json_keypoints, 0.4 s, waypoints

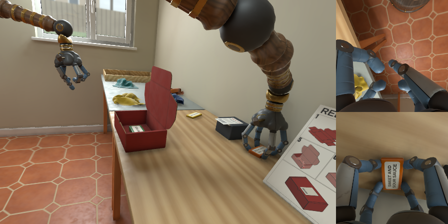R 588 -812 18, 1 0 -100, 99 15 1, 76, tips 0 -48 178, 47 2 178, 2 47 178, -47 -2 178. L 570 143 139, -1 -14 -99, -94 33 -3, 15, tips 0 0 179, 34 0 132, 0 -34 132, -34 0 132. Base. Camera -226 -618 380, 91 26 -31, 31 -95 10
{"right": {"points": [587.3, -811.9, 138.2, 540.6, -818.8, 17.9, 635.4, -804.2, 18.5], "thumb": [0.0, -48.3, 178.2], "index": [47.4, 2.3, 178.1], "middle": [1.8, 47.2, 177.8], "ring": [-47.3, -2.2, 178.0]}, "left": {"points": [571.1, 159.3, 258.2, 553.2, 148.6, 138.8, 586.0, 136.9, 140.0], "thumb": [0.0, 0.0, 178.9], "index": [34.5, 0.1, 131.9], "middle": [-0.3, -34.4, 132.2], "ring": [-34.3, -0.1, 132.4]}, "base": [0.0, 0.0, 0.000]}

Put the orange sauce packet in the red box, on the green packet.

{"right": {"points": [587.0, -812.8, 184.9, 546.6, -818.8, 65.1, 626.4, -805.8, 64.8], "thumb": [0.0, -41.4, 176.2], "index": [35.5, -2.8, 174.2], "middle": [-0.6, 38.2, 175.0], "ring": [-38.3, 2.9, 174.9]}, "left": {"points": [571.1, 159.5, 258.2, 553.4, 148.6, 138.8, 585.8, 137.1, 140.0], "thumb": [0.0, -0.8, 178.3], "index": [34.4, 0.1, 132.3], "middle": [-0.3, -34.6, 132.1], "ring": [-34.6, 0.4, 132.5]}}
